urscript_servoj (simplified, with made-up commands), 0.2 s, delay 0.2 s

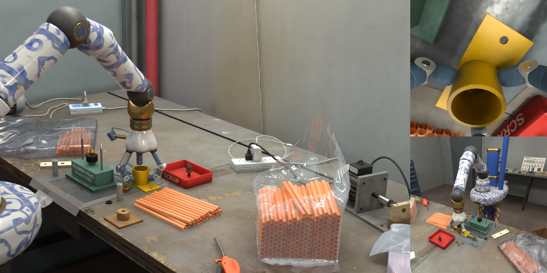R joints -8 50 6 85 -6 46 16, 584 111 14, -1 0 -100, 100 -1 -1, 43, tips 0 -32 133, 25 14 133, -25 15 133. Torso joints 479. Base. Camera -387 -1312 718, 61 72 -32, 77 -64 2
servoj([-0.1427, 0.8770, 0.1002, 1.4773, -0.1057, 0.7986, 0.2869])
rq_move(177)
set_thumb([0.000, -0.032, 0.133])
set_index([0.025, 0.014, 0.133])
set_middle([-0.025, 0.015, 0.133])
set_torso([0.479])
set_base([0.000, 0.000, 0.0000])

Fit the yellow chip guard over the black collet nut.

servoj([-0.1408, 0.8722, 0.1005, 1.4798, -0.1054, 0.8010, 0.2853])
rq_move(208)
set_thumb([0.000, -0.024, 0.131])
set_index([0.013, 0.007, 0.127])
set_middle([-0.014, 0.008, 0.126])
set_base([0.000, 0.000, -0.0002])
